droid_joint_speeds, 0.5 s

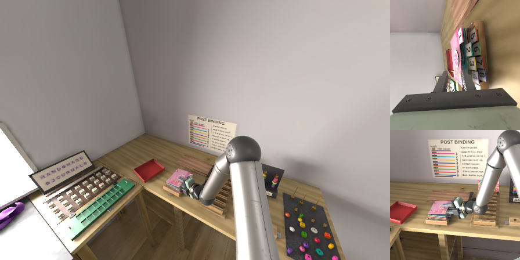R joints 12 44 17 127 -35 -56 82, 599 153 85, 76 56 -32, -21 -25 -95, 34. Torso joints 475. Base. Camera 23 139 736, 88 -11 -46, -12 -99 0

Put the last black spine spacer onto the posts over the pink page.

[0.01, -0.34, 0.05, 0.02, -0.09, 0.79, 0.39, 0.69, -0.001, 0.000, 0.000, 0.000]
